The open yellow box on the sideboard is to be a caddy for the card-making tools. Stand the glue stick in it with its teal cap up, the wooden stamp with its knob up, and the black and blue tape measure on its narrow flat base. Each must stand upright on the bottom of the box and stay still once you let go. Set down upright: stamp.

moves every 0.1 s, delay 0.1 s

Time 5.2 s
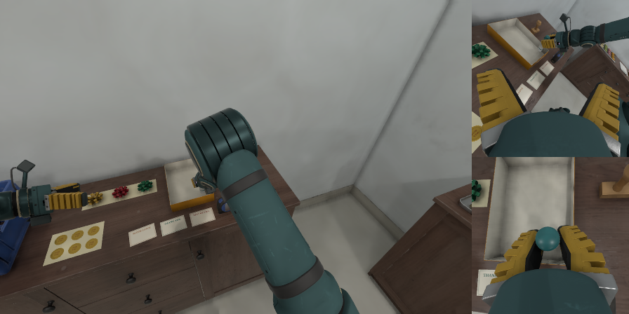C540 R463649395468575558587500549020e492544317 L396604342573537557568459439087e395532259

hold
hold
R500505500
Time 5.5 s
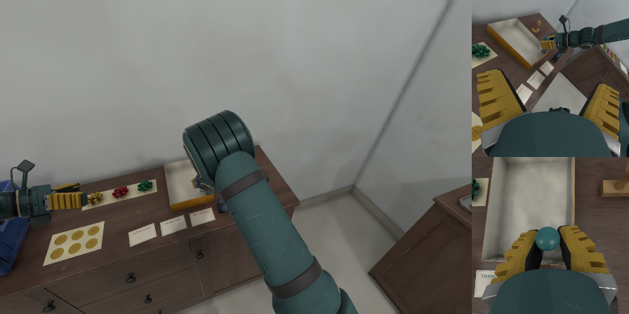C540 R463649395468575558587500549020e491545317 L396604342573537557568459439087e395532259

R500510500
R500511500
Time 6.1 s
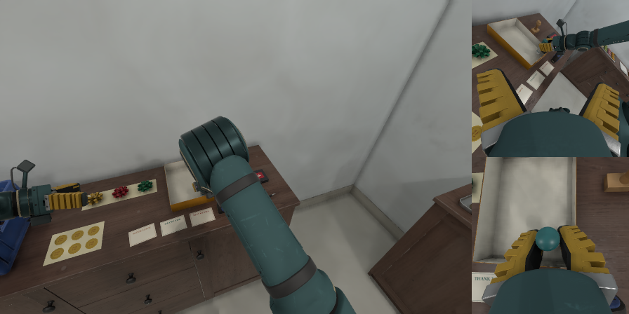C540 R463654395468575558587500549020e489549318 L396604342573537557568459439087e395532259

hold
hold
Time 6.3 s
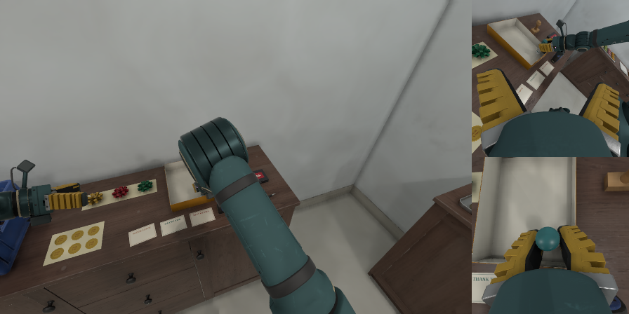C540 R463654395468575558587500549021e488549319 L396604342573537557568459439087e395532259

hold
hold
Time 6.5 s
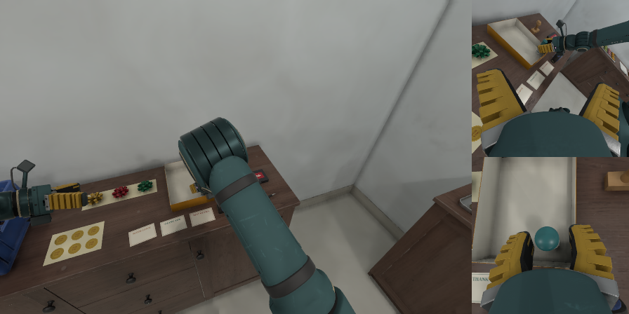C540 R463655395468575558587500549050e488549319 L396604342573537557568459439087e395532259

hold
hold
R502484496
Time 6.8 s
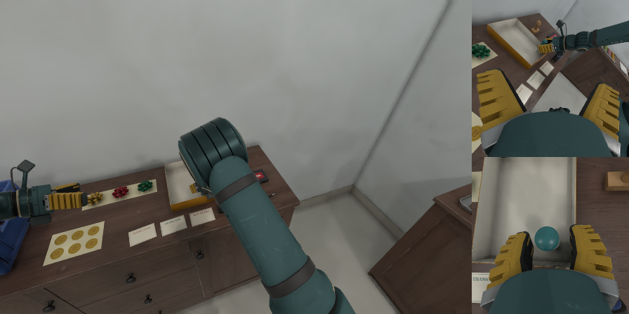C540 R463655395468575558587500549050e488549319 L396604342573537557568459439087e395532259

R506468491500500500512
R511455490500501500500
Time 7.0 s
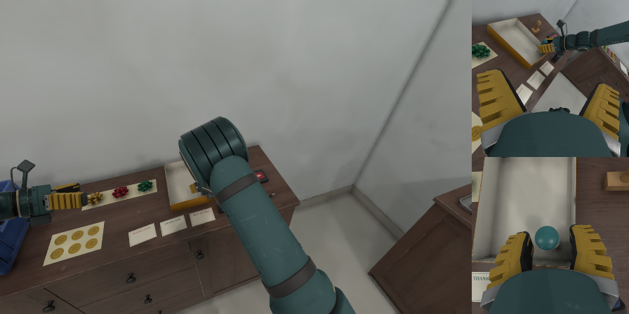C540 R464652395468575558587500549050e489547317 L396604342573537557568459439087e395532259

R517453495500502500500
R524464512501503500500
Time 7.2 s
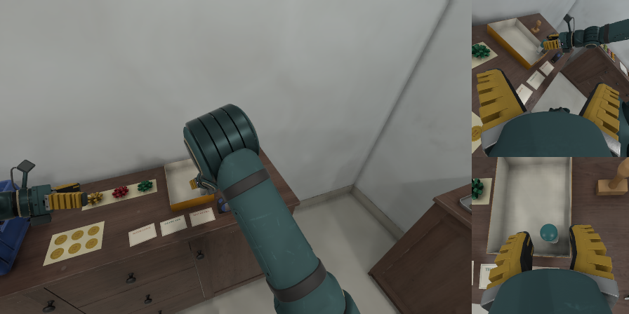C540 R466643393468575558588500548050e494540314 L396604342574537557568459439087e395532259

R532482530501505500500
R535499542501505501500
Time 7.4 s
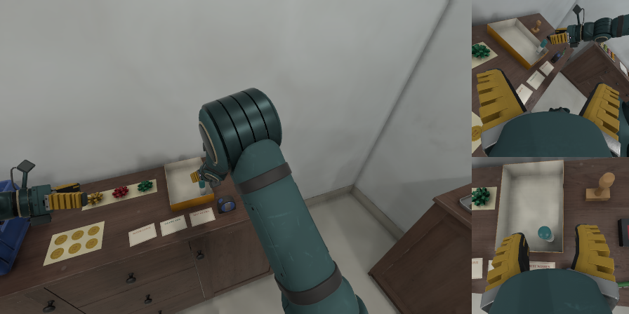C540 R470635394469574559588500547063e500534313 L396604342574537557568459439087e395532259

R533510546501505501500
R528516545501505500500
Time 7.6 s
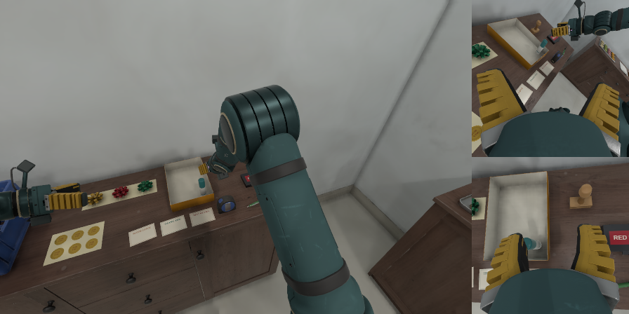C540 R478634403471574561590500543063e508535318 L396604342573537557568459439087e395532259

R523518543501505500500
R515521537
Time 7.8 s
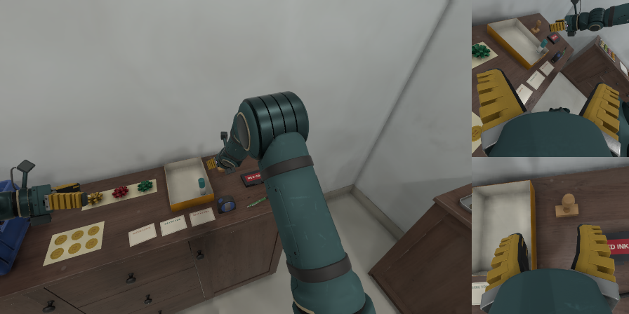C540 R484637412473573563592500540063e513541325 L396604342573537557568459439087e395532259

R507520529500502501500
R501513515
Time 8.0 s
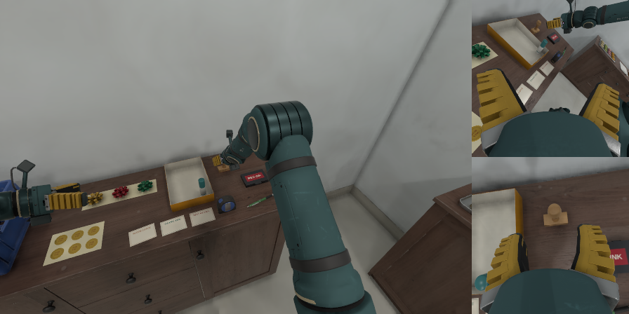C540 R488641421475573563593500537063e517547331 L396604342573537557568459439087e395532259

R499504504
R498500500501500500500
